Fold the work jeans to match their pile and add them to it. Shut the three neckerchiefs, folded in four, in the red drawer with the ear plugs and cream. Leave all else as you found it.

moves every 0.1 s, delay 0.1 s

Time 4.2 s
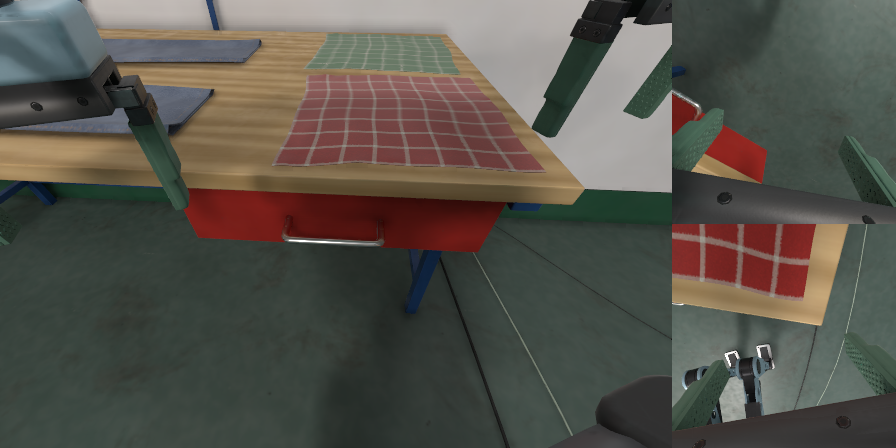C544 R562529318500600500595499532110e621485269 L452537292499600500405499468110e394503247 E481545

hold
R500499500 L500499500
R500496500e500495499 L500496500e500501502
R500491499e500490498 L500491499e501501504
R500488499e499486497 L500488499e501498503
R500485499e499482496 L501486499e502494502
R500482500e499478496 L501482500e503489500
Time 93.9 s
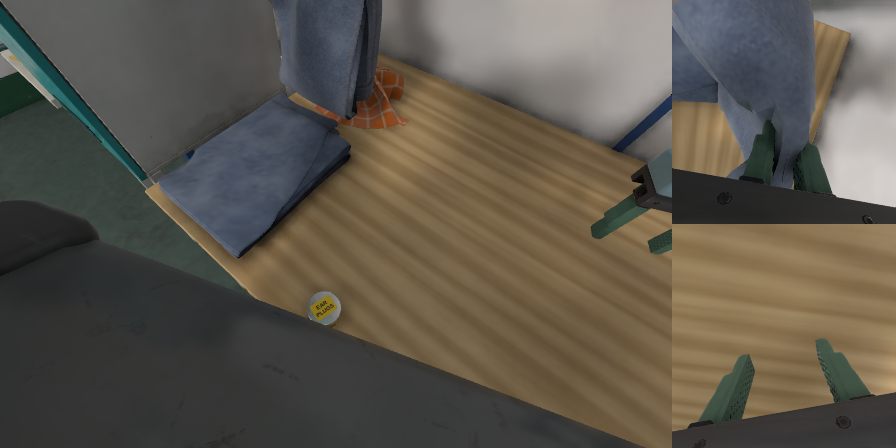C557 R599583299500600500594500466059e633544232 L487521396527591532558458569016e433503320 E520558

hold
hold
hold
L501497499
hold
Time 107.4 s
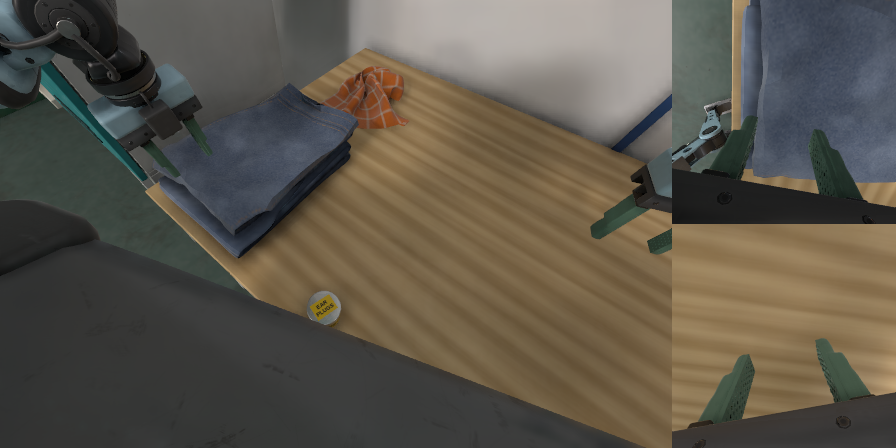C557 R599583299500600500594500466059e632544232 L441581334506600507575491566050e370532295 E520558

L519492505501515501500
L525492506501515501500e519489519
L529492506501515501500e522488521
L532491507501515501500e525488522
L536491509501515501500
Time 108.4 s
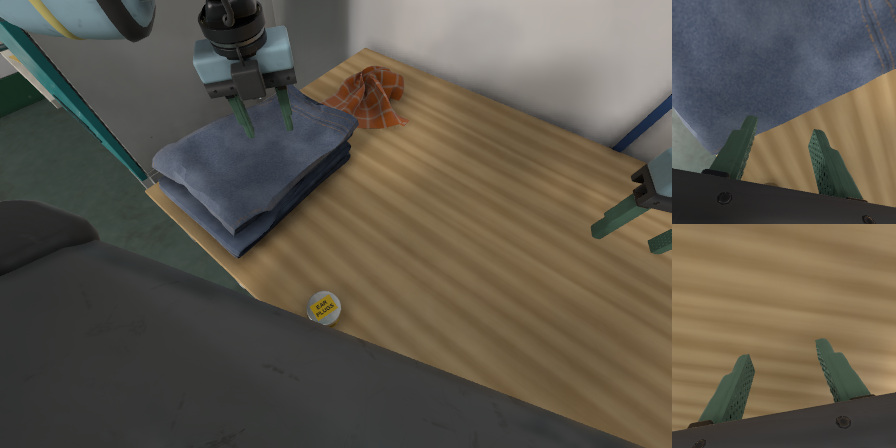C557 R599582299500600500594500466059e632544232 L478571344505600507599494514050e402522319 E520558

L542493510501513500500e540490513
L538494509501511500500e536493510
L533494508501510500500e533496508
L524496506501507500500e524498505
L516497504501505500500e515496502
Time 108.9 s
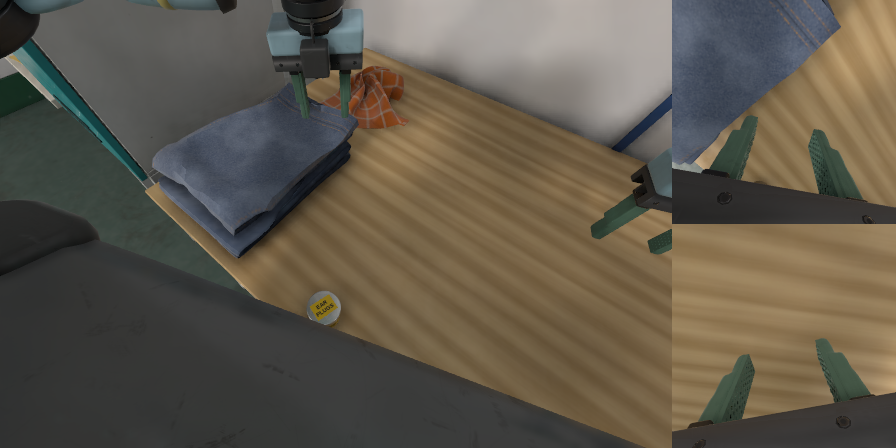C557 R599583299500600500594500466059e632544232 L497568348505600506600495494050e420519324 E520558

L508498502e508498501
hold
hold
hold
R494501511501498500491 L504503507501504500500
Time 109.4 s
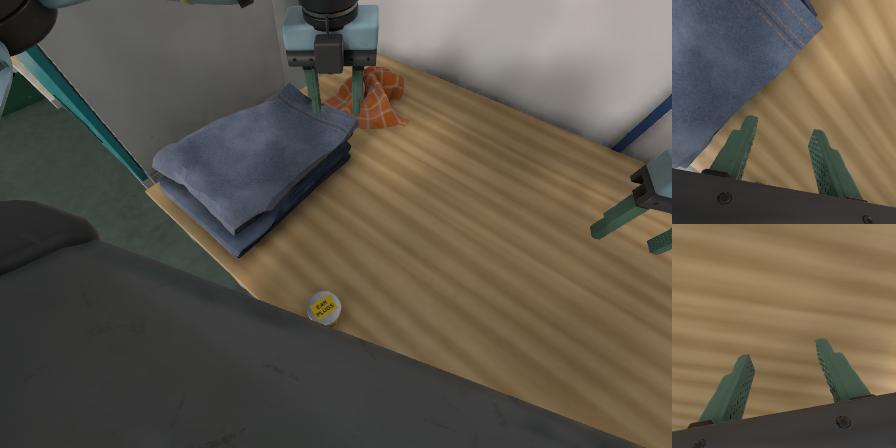C557 R599583299500600500594500466059e632544232 L499568349506600507599495491050e423519324 E520558

R487502524502496499500 L508506514502508500500
R481503534503495499500 L511509519502510500500
R479503539504494499500 L513510521502512501500
R478503540505493499500 L514510522503513501500
R477503541505493499500 L514510523503514500500
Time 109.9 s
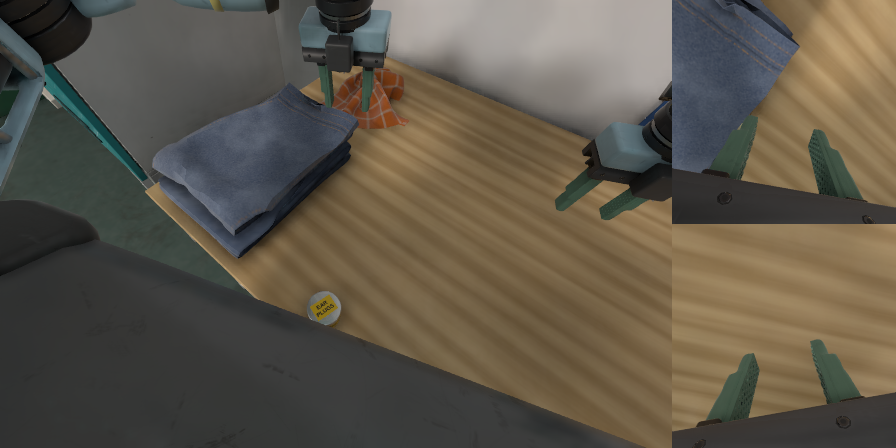C557 R589584317501600506597500476050e624546248 L505572359506599509596497472050e431522326 E520558

R477504541505494499500e477497532 L514510523503514500500
R477504541505494499500 L514510523503513500500
R477502541505493499500 L514510522503513501500
R477503541505493498500 L514510522504513501500
R477503541505493498500 L514510523504513500500
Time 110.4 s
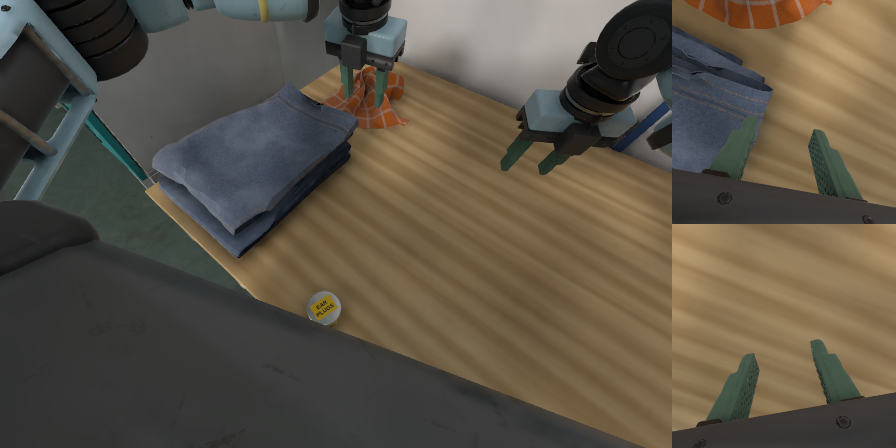C557 R577586339503599514599499488050e610545264 L513577371507599512585500448050e442526327 E520558

R478503540505494499500 L513510523503513500500
R480503538505494499500 L513509520503512500500
R482503533504495499500 L512508517502510500500
R486502525503496499500 L509505514502508500500
R491501517502497500500 L506504509502505500500
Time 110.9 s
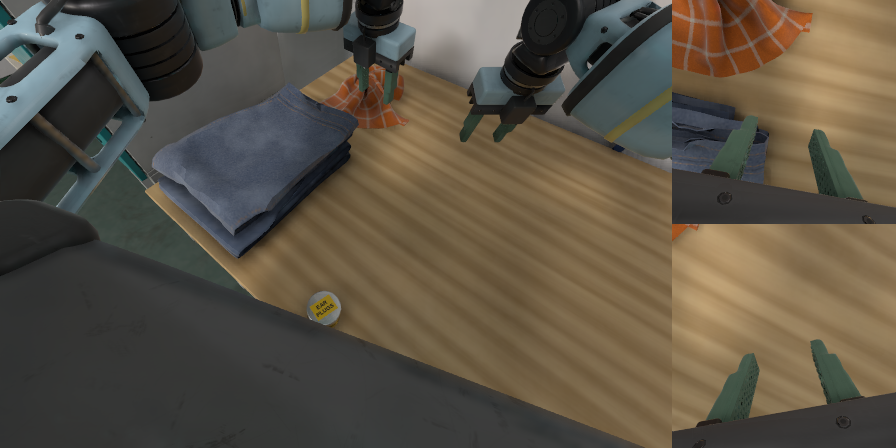C557 R566588358503598520600498499050e593544276 L519582382510599514572503431050e454530325 E520558

R497500509502499500500 L503502504501502500500
R499500503
L500499500
hold
hold
hold
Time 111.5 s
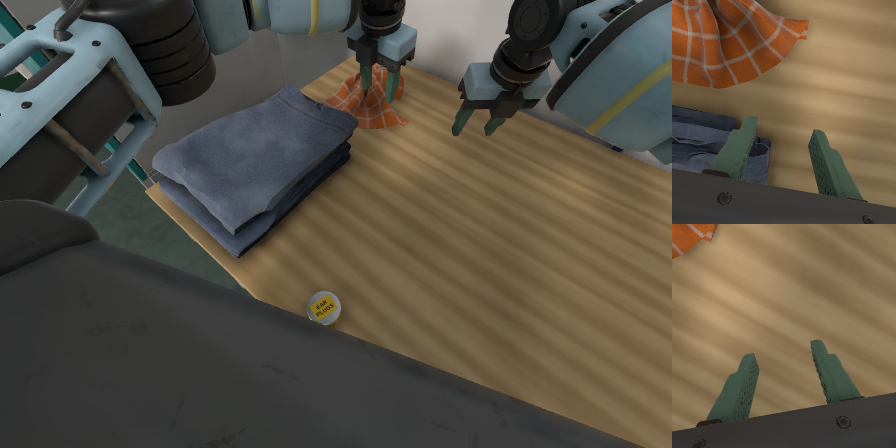C557 R565588360502597522600498500050e591544277 L520582383510598515571503430050e456531325 E520558

B503502501
B511507504
B522515509
B533524513
B540529516
B542531517
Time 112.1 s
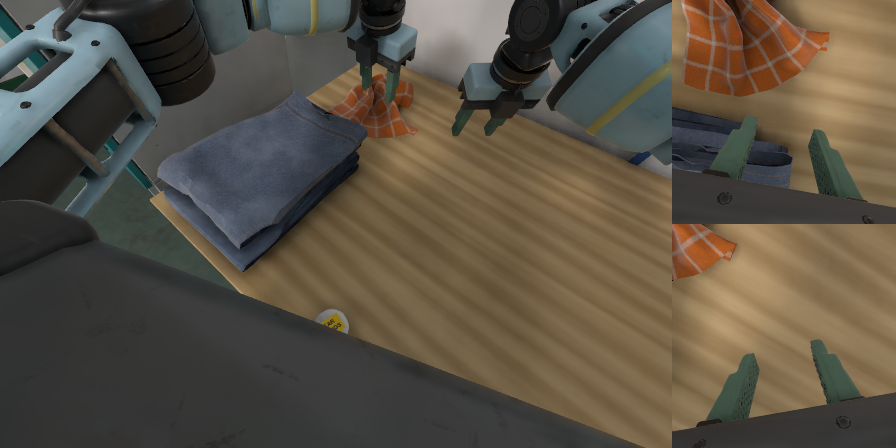C557 R565588360502597522600498500050e590544281 L520582383510598515571504430050e454531328 E520558

B540529517
B535526515
B528521512
B518513507
hold
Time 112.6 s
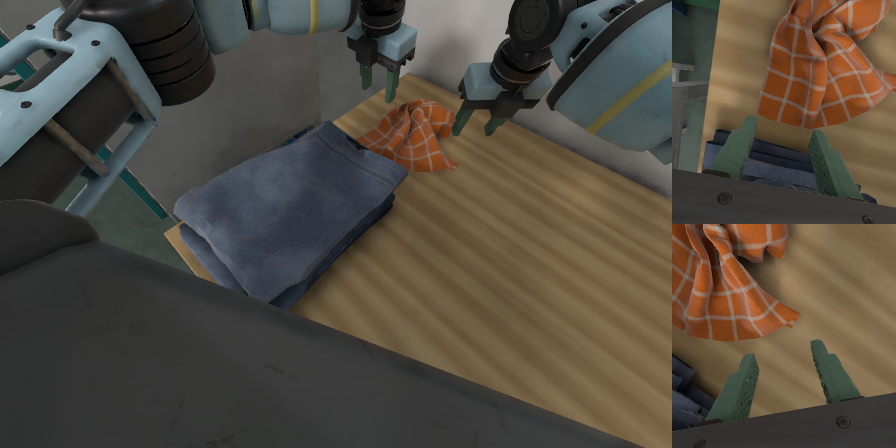C557 R566588360503598522600497500050e591544277 L520583383510598514571503430050e456531325 E520558

hold
hold
hold
R499501502
hold
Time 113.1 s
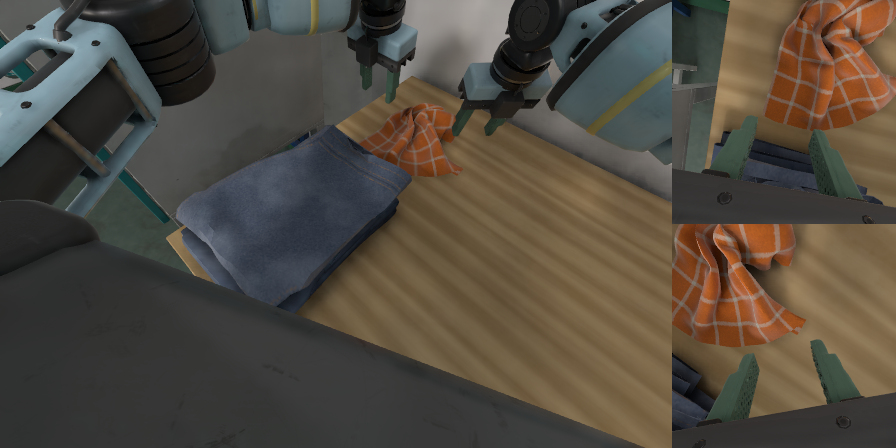C557 R565588360502597522600498500050e591544277 L520582383510598515571503430050e456531325 E520558

hold
R500500499500501500505 L500500499500500500505
R501503501500504500500 L499504500
R502507503500508500500 L499508501
R502510504500512500500 L499512502499500500500
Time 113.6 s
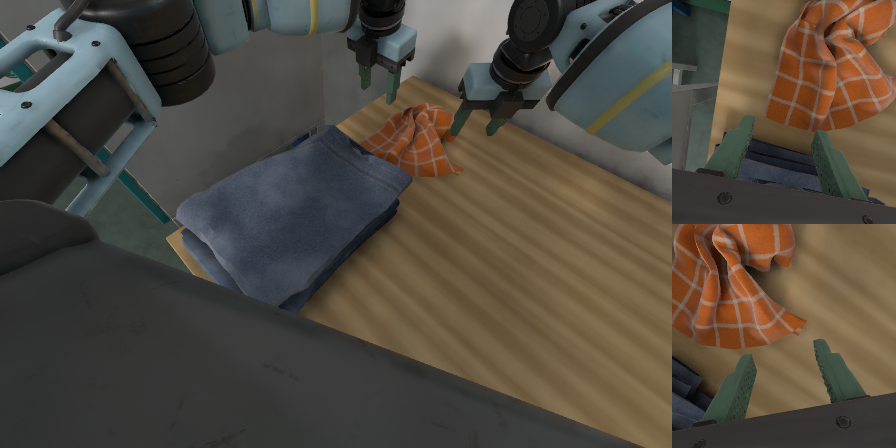C557 R566589360503597522600498495055e591544277 L519584383510598515571503430055e456532325 E520558

R502512504500514500500 L498513502
R503512503501514499500 L498514501499500500500
R503512503501515499500 L498515501499500500500
R503512504500515500500 L499515501499500500500
R503512504500515500500 L499515501499500500500
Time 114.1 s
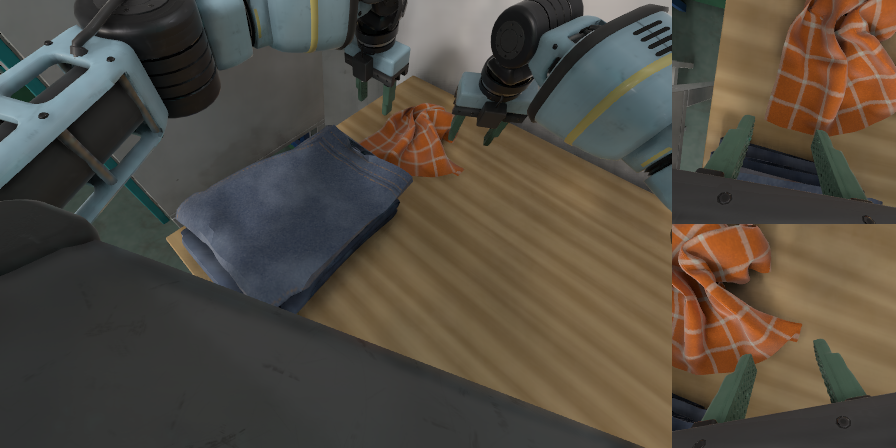C557 R567595362510597521595497469055e586547279 L519591384510599513571502430055e456536325 E520558

R503512503501515500500 L499514500499500500500
R501512502501515499500 L499514500499500500500
R502512502500515499500 L499515500499501500500
R501514502500514500500 L499517500499501500500
R502520503500510500500 L499523500499500500500
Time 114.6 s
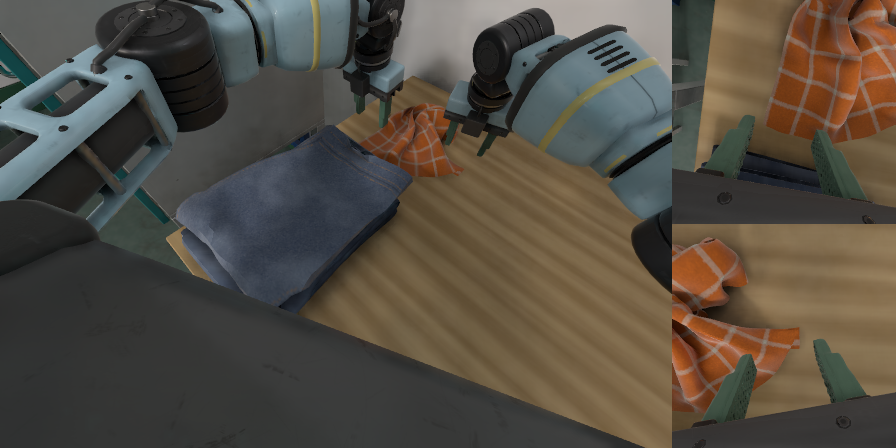C557 R569602364516597518582497443055e581550280 L518599384510599510571500429055e457540325 E520558

R502526503501505500500 L499530500
R502526502501503501500 L499530500
R502521502501503501500 L500525500
R500515501 L500518499
R500512500500501500500 L500513499
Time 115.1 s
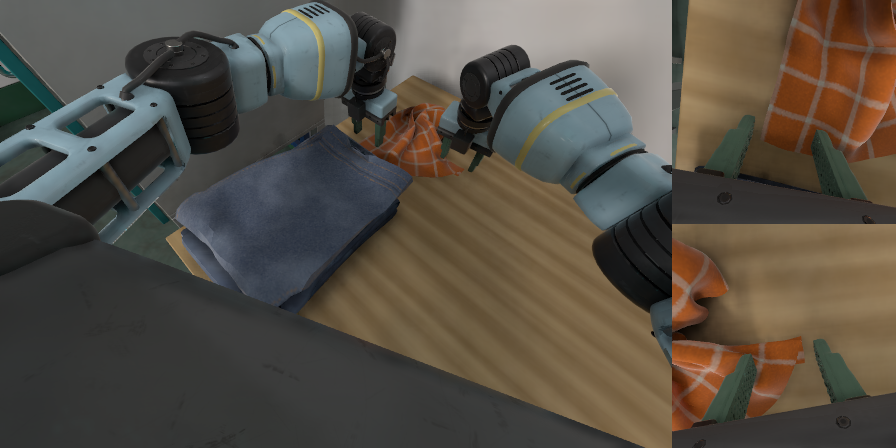C557 R570614365517597517576498435055e577556280 L518614384510599510571500429055e459548324 E520558

R501508501500501500500 L499509500
R500506500500501500500 L500507500
L500504500
hold
hold
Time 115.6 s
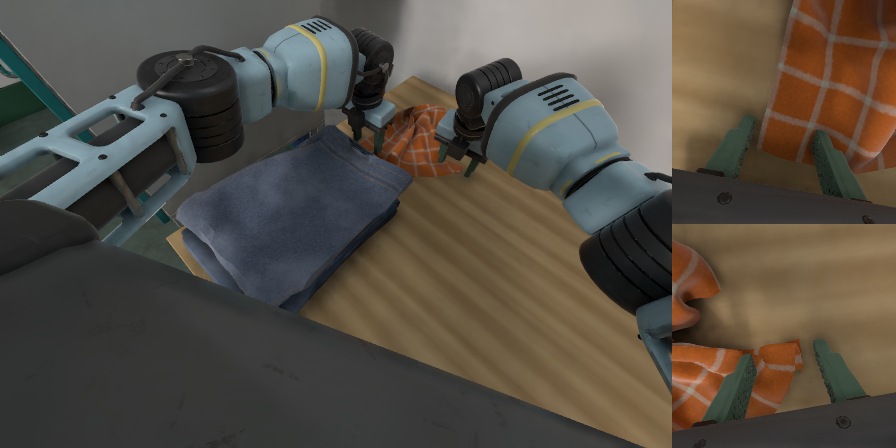C557 R570617365517597518575499434055e576557281 L518617384511599510571499429055e460549324 E520558

R499503500499500500472 L500503500500500501472
R498503500 L501503499
R498503500 L502503498
R499503500
R500503500500500500497 L500503500
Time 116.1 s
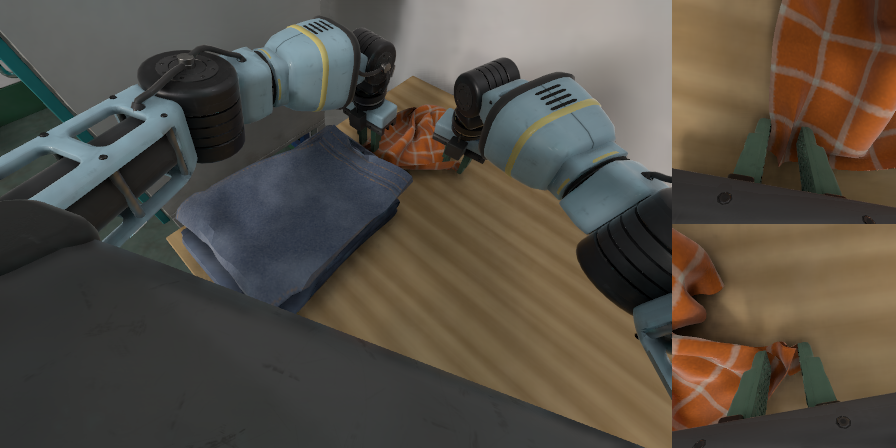C557 R569617365517597517575499434027e575557281 L518616383510599510571500429027e460549324 E520558

R500503500500500500490
hold
R500503500499500500509
hold
hold
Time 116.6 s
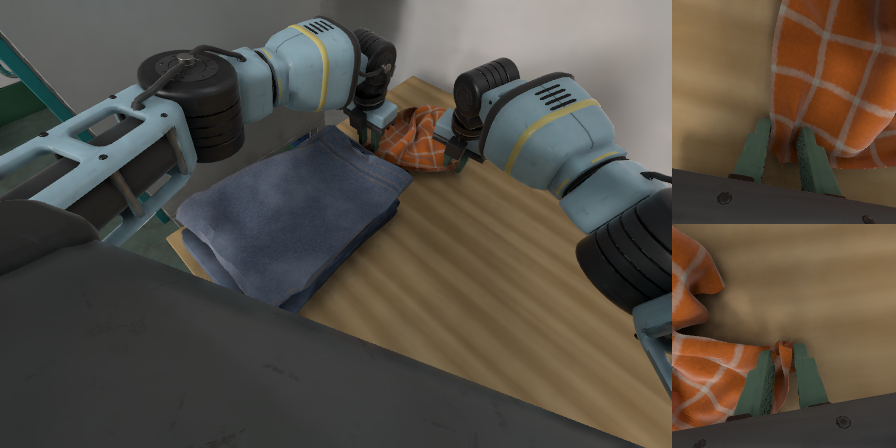C557 R569617365517597518575499434026e575557281 L518616383510599510571500429027e460549324 E520558

hold
R499503500499500500490 L500503499500500500490
R499503501499500500490 L501503499500500500490
R499503501500500499491 L501503499500500500490
R499503501500500499492 L501503499500500501492
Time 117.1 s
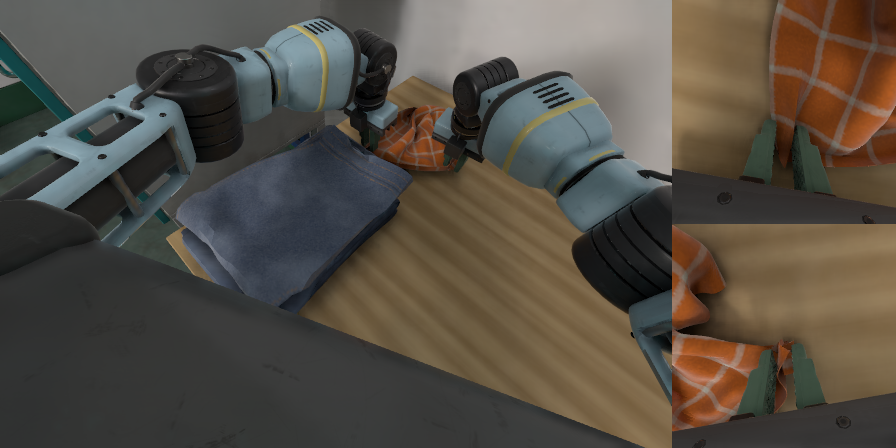C557 R568617366517597518575499434009e574556281 L519616383510599510571500429016e460549324 E520558

R500503500499500500495 L501503499500500501492
hold
L500503500500500500495
hold
hold
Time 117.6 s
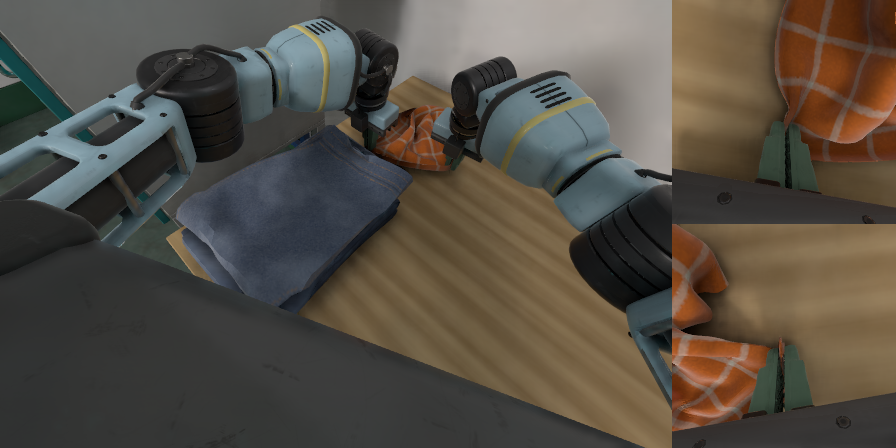C557 R568617366517597517575499434004e573556281 L519616382510599510571500429002e460549324 E520558

R501503500500500500490
hold
hold
R502496498500502501500e507496500 L501496500499496499500
R503488497500504501500e511492499 L501489500499491499500
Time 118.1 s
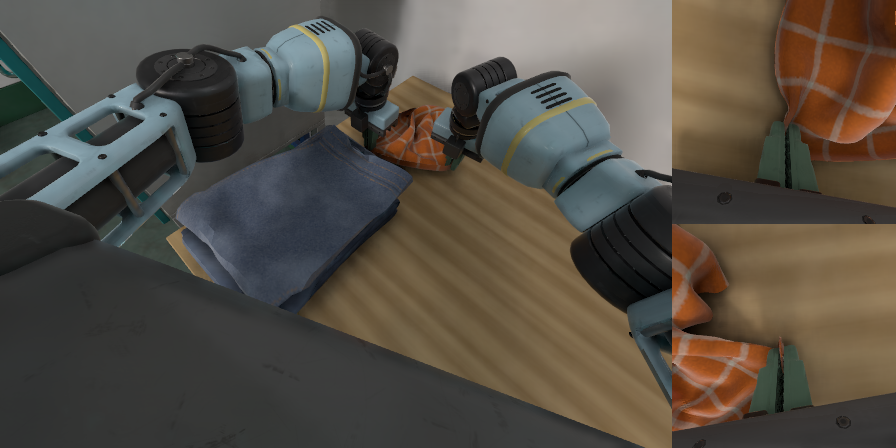C557 R568616365517597517575499433003e575556281 L519616382510599510572500431002e460549324 E520558

R504478495501506502500 L502478499499488498500
R505472492502508503500 L503472497499486498500
R508468491502509503500 L505468496499484498500
R509467490501509503500 L506468495498484498500
R509467489501508503500 L506467495498484497500
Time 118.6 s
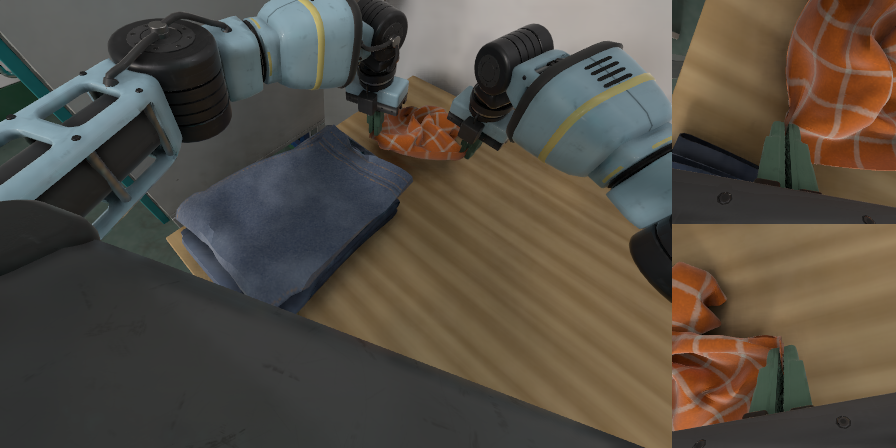C557 R571601361515597518564505423003e586551278 L521601381511599511588496453002e457541325 E520558

R509466488502508503500 L506466494499484497500
R510466488502508503500e520484493 L507466492499486498500
R510467487501507503500 L508466492498486498500
R510469488501507503500 L508468493498486498500
R509471489501507502500 L507471493498486498500
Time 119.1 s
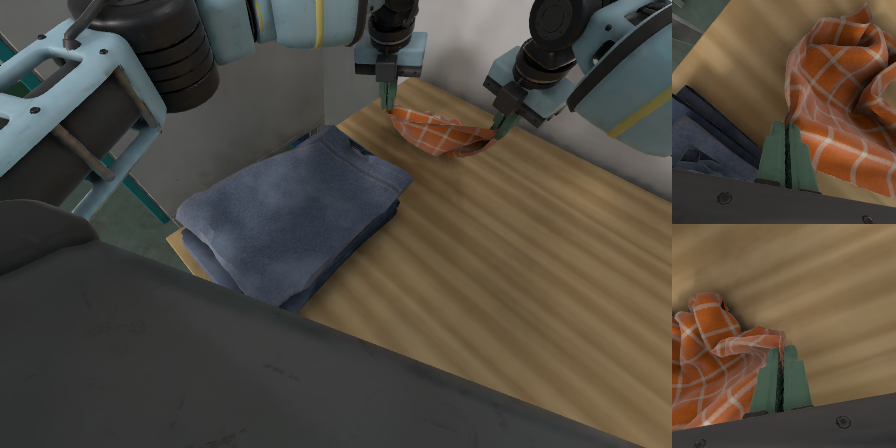C557 R577583355512597520552511415003e597544274 L525582377512598512597490480002e456531325 E520558

R508474490501507502500 L506475493497486497500
R508477490501507503500 L505477493496485496500
R509477490501507503500 L506477492496485495500
R509477490501507502500 L506477491496485495500
R510477489501507502500 L506476490495485496500
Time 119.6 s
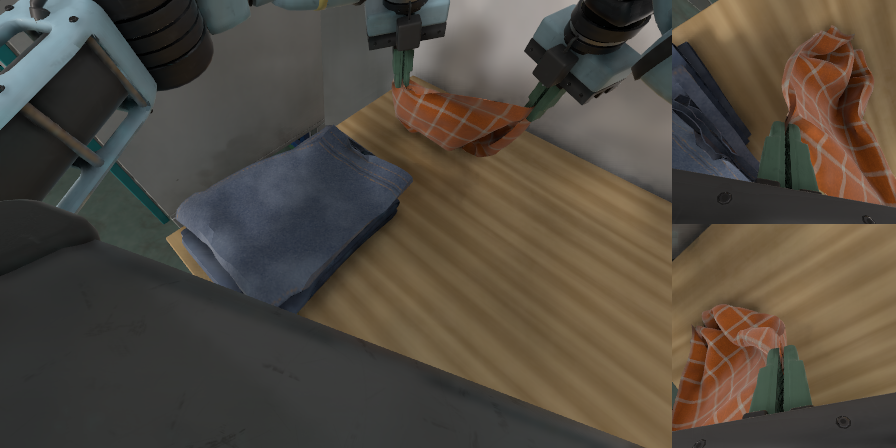C557 R581569349510597521540515410003e603539270 L529569372517598510598482508002e456525324 E520558

R510475488501507502500 L506475490495485496500
R511475488501507503500 L507475488496485496500
R511475487500507503500e510487491 L507475488496484496500
R512474486500508502500e512480488 L507474487496484496500
R512473486501507502500e513474486 L508473486496485496500
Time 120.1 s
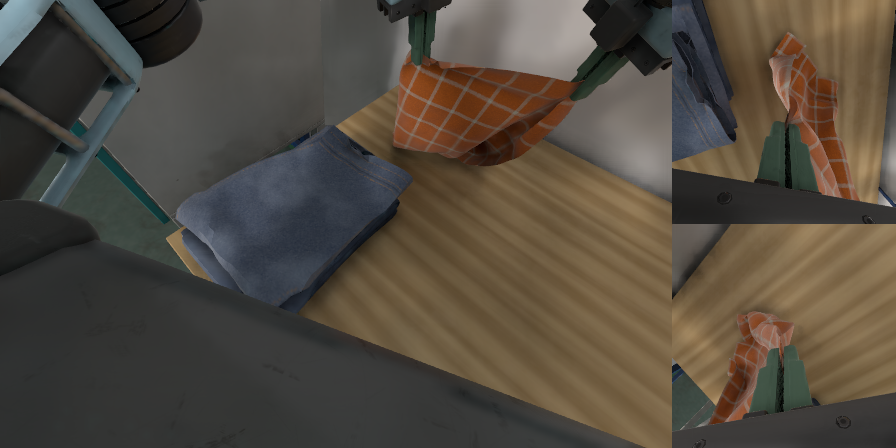C557 R586555342508597522526519405003e609532265 L533555365523597507589476538002e456518323 E520558

R513474485501507502500e513474485 L508473485496485496500
R514472485501507502500e511475484 L508472484496484496500e499483495
R514473484500507502500e509478485 L508474484496485497500
R514470484501507502500e509476483 L508470484497485496500
R515473483500507502500e508478483 L508472483496485496500
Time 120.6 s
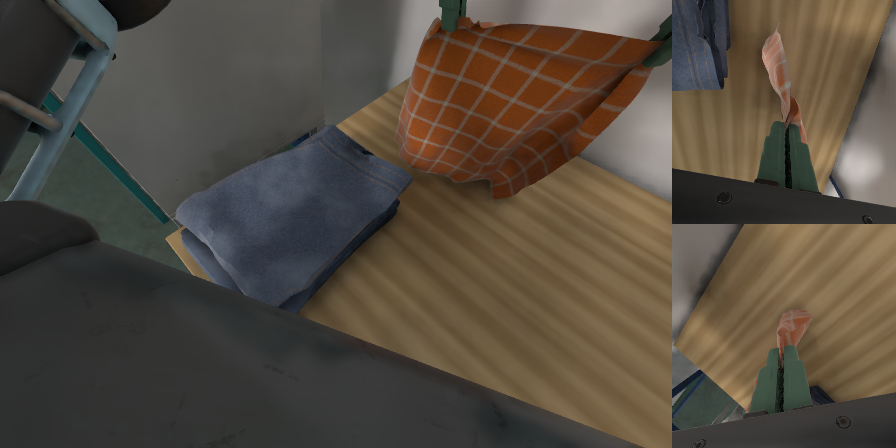C557 R593539334506597524513523404003e615519257 L538539356529595508573472563002e456510320 E520558

R515471483500507502500e506480485 L508470484496485496500
R514474485500507502500e505483485 L507475485496486497500
R513479488501506501500e504484487 L506479488497488498500
R510484491500504501500e502488491 L504484492498492499500
R508489493500503500500 L502489495499494499500
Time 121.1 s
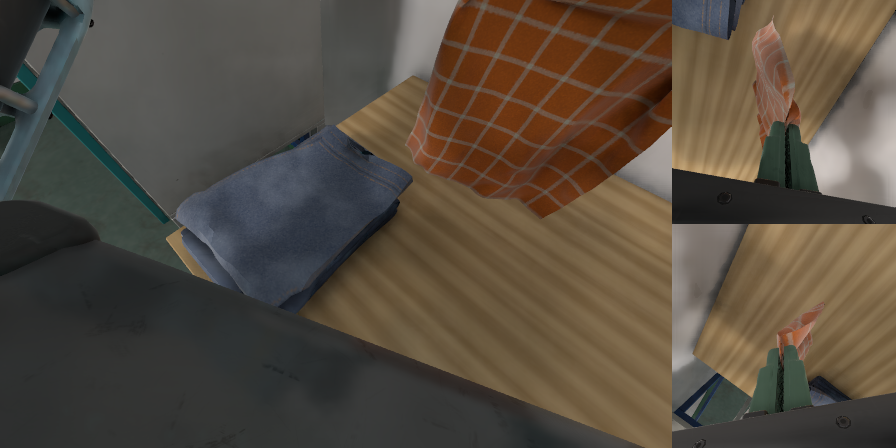C557 R599526327504597525502525403003e617510250 L543526348534594509555473579002e458503317 E520558

L500495498
R503499499
hold
hold
hold
